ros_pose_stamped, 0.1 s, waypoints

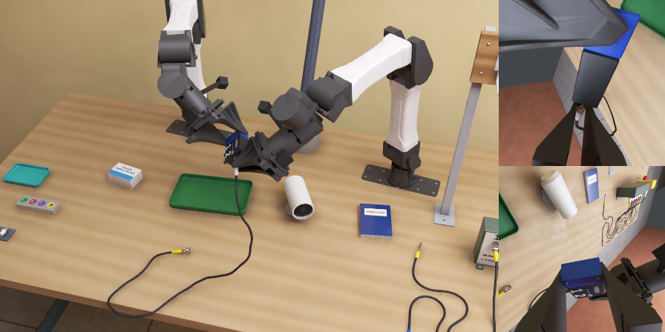R 339 -45 244, 12 74 -66, -21 67 71, 49. L 424 -1 238, 49 -63 -60, -30 52 -80, 13. Camera 1317 432 1042, -71 -32 -63, -39 92 -3
right_pose: {position: {x: 0.3393, y: -0.0452, z: 0.2439}, orientation: {x: -0.073, y: 0.909, z: 0.398, w: 0.097}}
right_gripper: {position: 0.0494}
left_pose: {position: {x: 0.4239, y: -0.0009, z: 0.2377}, orientation: {x: -0.257, y: 0.857, z: -0.417, w: 0.163}}
left_gripper: {position: 0.0132}

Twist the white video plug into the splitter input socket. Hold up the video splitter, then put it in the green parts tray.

right_pose: {position: {x: 0.3384, y: -0.0453, z: 0.2438}, orientation: {x: -0.073, y: 0.909, z: 0.397, w: 0.100}}
right_gripper: {position: 0.0393}
left_pose: {position: {x: 0.4229, y: -0.0008, z: 0.2367}, orientation: {x: -0.257, y: 0.857, z: -0.417, w: 0.163}}
left_gripper: {position: 0.0033}
